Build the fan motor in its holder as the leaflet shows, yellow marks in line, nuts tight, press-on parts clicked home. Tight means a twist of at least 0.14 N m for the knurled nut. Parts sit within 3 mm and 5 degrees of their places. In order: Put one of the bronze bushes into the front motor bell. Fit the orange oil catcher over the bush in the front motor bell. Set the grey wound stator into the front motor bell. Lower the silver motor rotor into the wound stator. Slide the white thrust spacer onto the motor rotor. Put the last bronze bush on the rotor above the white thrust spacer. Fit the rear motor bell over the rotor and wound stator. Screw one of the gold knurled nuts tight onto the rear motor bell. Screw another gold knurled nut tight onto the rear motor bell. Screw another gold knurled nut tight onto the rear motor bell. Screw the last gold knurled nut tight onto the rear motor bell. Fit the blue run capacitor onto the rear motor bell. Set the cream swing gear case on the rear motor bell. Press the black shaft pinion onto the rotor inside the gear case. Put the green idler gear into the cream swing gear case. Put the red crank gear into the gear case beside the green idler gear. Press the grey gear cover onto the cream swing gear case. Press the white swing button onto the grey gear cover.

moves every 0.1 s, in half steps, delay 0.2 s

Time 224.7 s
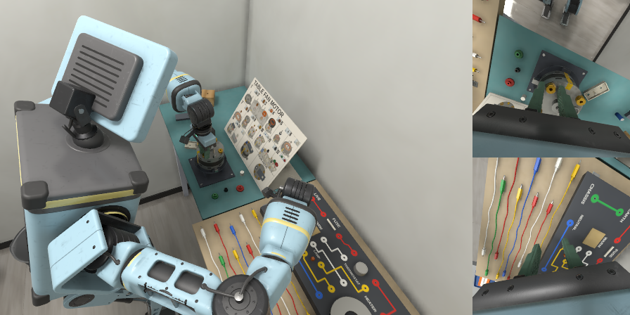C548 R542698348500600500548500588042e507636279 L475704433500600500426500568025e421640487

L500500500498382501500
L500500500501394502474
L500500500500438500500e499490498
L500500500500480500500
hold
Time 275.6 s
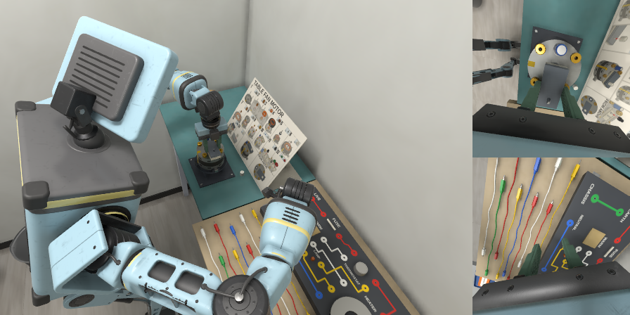C548 R542698348500600500548500588042e507636279 L482699436500600499592500539040e424647487

hold
L499500498e502490496
L500504500500500500510
hold
L500502500
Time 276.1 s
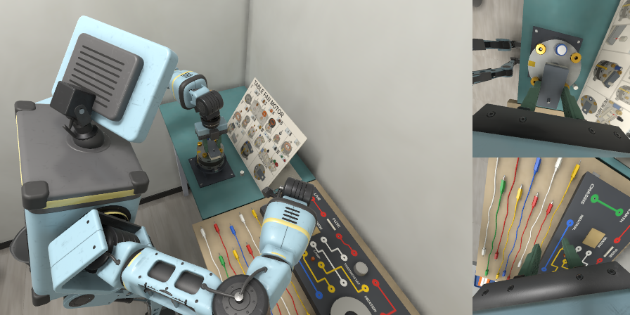C548 R542698348500600500548500588042e507636279 L482699436500600499592500539044e423646487

hold
L500496500
L500472500501496502500
L502446499501488502500
L512444499500472500500
L526460500500456500482
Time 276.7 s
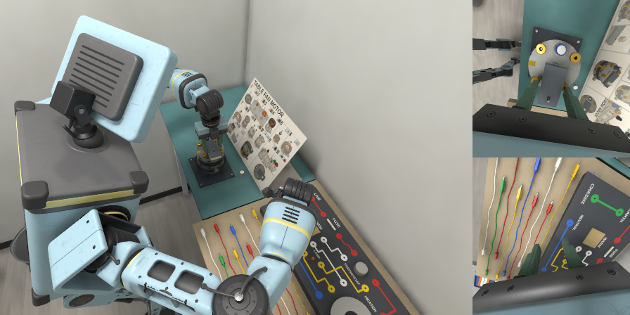C548 R542698348500600500548500588042e507636279 L482695436499600500591501541050e424643486

L552492492500442500500
L571524484500430500500e547502455
L575554486500420500500e548516454
L569570493500416500500e543530457
L559586499498414501500e538542463
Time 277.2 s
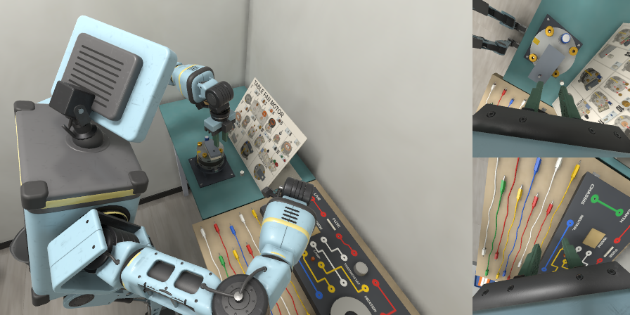C548 R542698348500600500548500588042e507636279 L495692434500600500559500581032e433642477

L553588504500414500500e530542466
L544596505500414500500e525550469
L539594505501416497500e522550471
L527586504500428500500e516546477
L516566502500446500500
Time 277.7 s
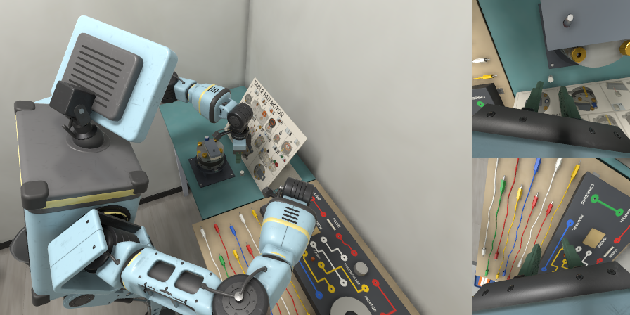C548 R542698348500600500548500588042e507636279 L510715435499600500481500598032e441655467

L507536500500470500500
L502512499499490498500
hold
L498500501
L498502501
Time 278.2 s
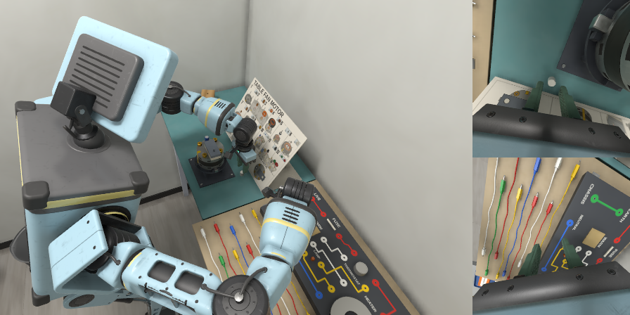C548 R542698348500600500548500588042e507636279 L513727435500600499449501586032e443660465

L501514502503500501500
L501526502
L500530500502502499500
L498528501
L498522501
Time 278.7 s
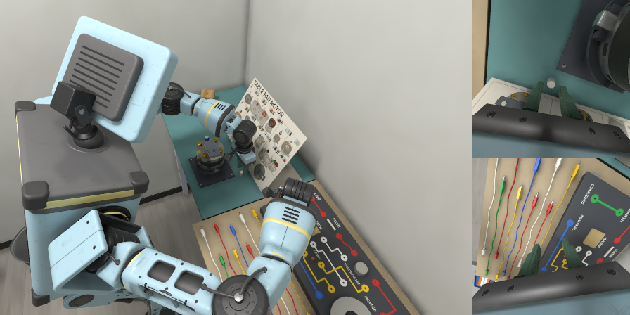C548 R542698348500600500548500588042e507636279 L513731435500600501449499586032e443662464

L500516500500500500468
L500510500
L500504500
hold
hold
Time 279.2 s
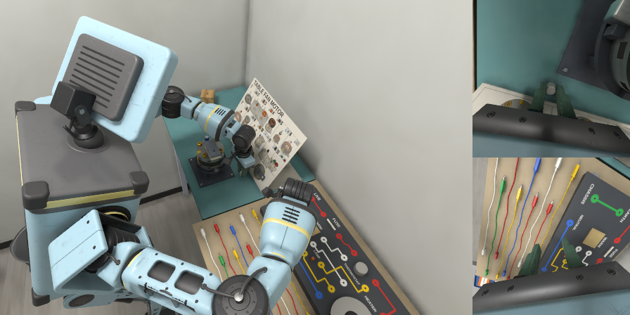C548 R542698348500600500548500588042e507636279 L512736435500600501450499587017e443664464

hold
L499472498500510500500
L496440498499522498500
L487414494499540498500e492448520
L476402489500556500500e489440519
L470394487501564502500e484440520
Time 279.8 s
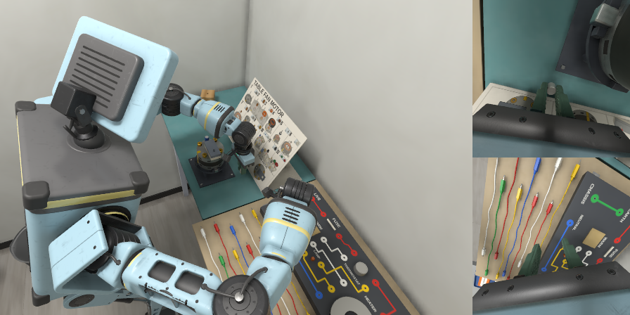C548 R542698348500600500548500588042e507636279 L512727435501600500460500592016e442658467

L462400487499566503500e483448521
L455404489501566502500e476448525
L445408493500564500500
L431424497500562500500
L425448502501556502500
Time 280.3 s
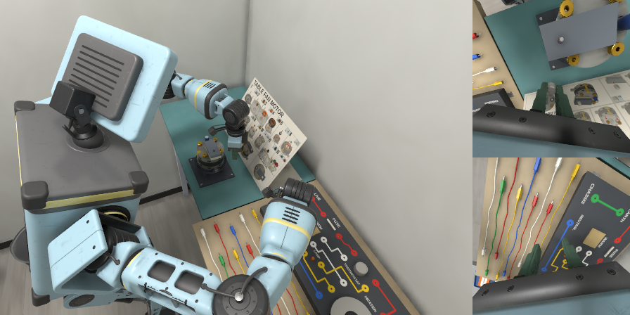C548 R542698348500600500548500588042e507636279 L502699431501600500521500598016e435643474

L430476503501546502500
L446496502499534503500
L469504501498518501500
hold
hold
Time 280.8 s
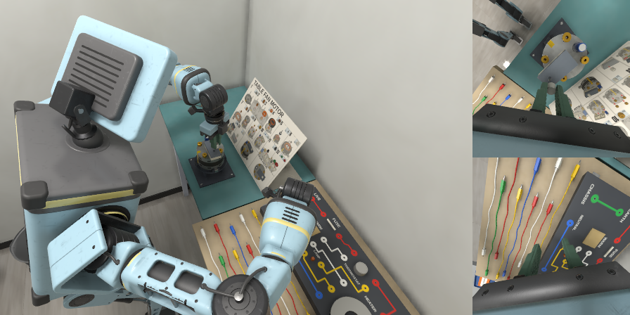C548 R542698348500600500548500588042e507636279 L484690432500600500560500580016e427641483

hold
hold
hold
L501506502501500502500
L501512502
L503514501
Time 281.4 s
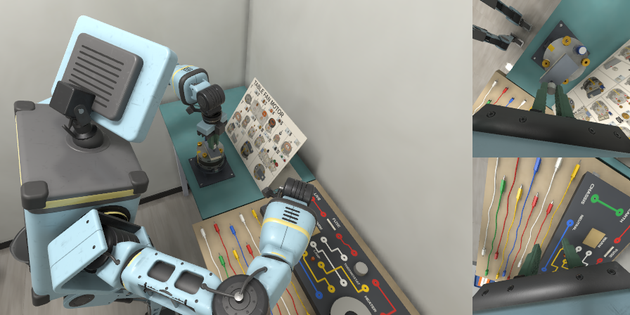C548 R542698348500600500548500588042e507636279 L484690432500600500561500579016e427641483

L500514500
L500512500
L500510500e500498500
hold
hold
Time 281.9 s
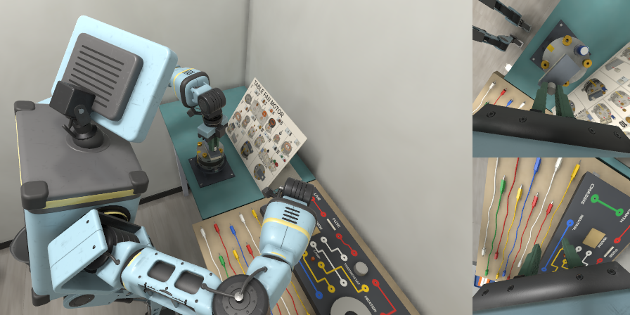C548 R542698348500600500548500588042e507636279 L484693432499600500561501579016e427642483

hold
L500504500
L500508500
L500512500
L500512500
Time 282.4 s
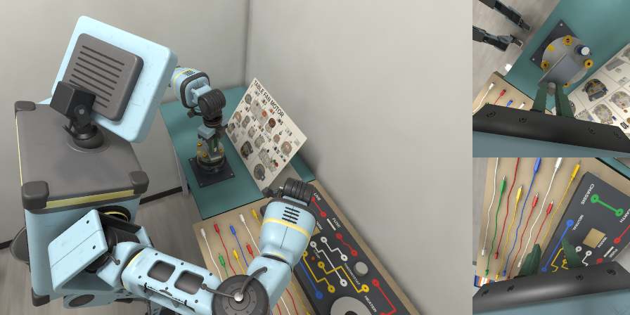C548 R542698348500600500548500588042e507636279 L484695432500600500561500579016e427642483

L500514500
L500520500
L500526500
L500530500
hold
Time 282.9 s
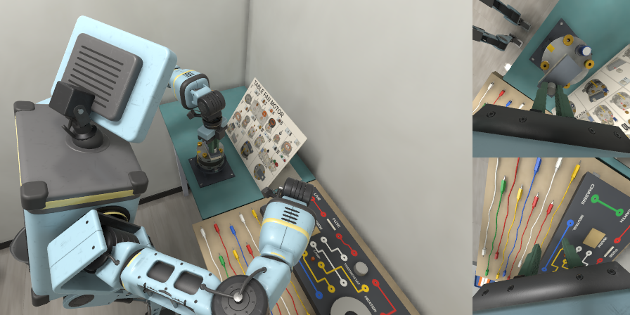C548 R542698348500600500548500588042e507636279 L484696432500600500561500579016e427643483

L501528502501500502500
L501528502
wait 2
L501520502
L501512502
L501504502
L500498500
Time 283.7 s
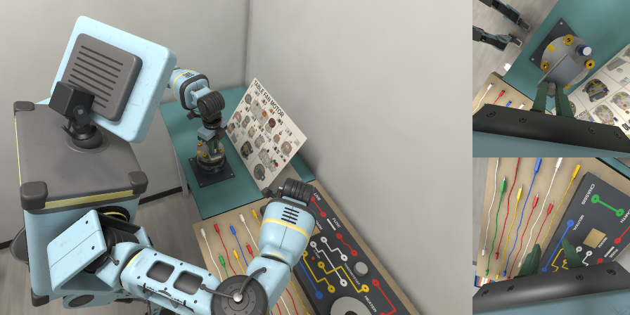C548 R542698348500600500548500588042e507636279 L484696432500600500561500579016e427643483

L500496500
hold
hold
L500498500
L500500500500500500510
hold
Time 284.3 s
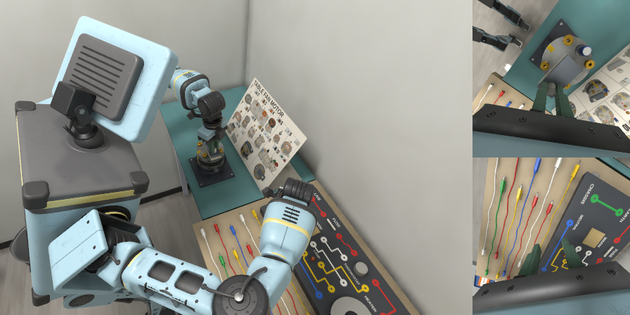C548 R542698348500600500548500588042e507636279 L484696432500600500561500579016e427643483

hold
hold
L499498498
L499478498
L501458497
L504456488500502500500
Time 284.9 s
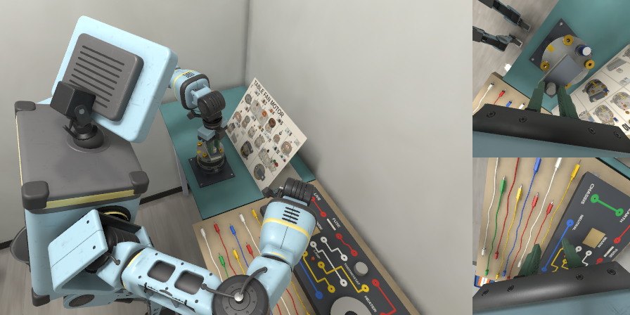C548 R542698348500600500548500588042e507636279 L484695432500600500561500579026e427642483

L511468476500504500540e515474478
L519482456500504500540
L525492436500506500540
L530496422500508500538
L533496419500508500500
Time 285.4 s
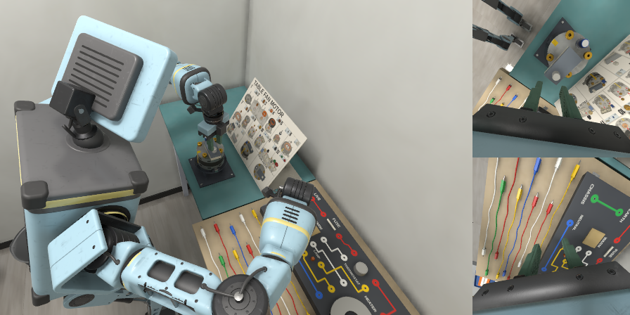C548 R542698348500600500548500588042e507636279 L487686424500600500563500578049e433637475

L527498432500506500500
L519498452500504500500
L509500477
L503500493
hold
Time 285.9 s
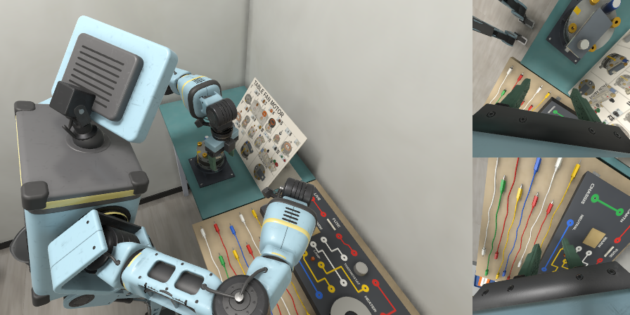C548 R542698348500600500548500588042e507636279 L494685407500600501568500574080e442637462

hold
hold
hold
hold
hold
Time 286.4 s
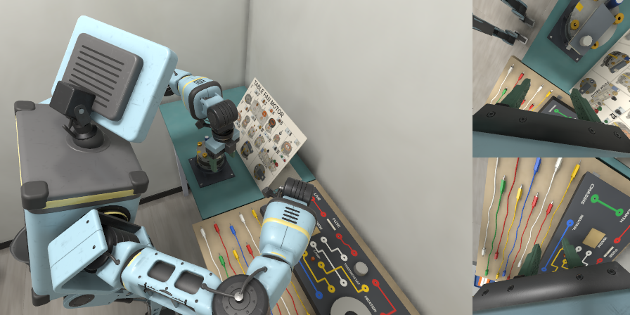C548 R542698348500600500548500588042e507636279 L494685407500600501567500574080e442637462

hold
hold
hold
hold
hold
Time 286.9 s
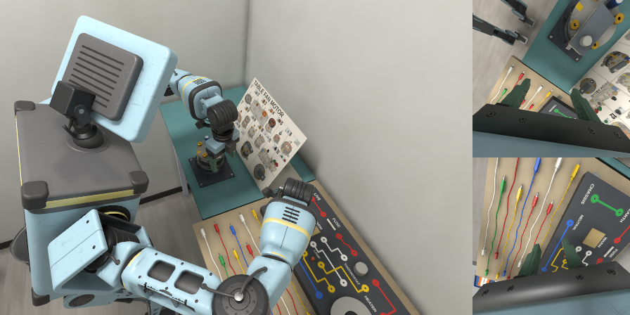C548 R542698348500600500548500588042e507636279 L494685407500600501567500574080e442637462

done
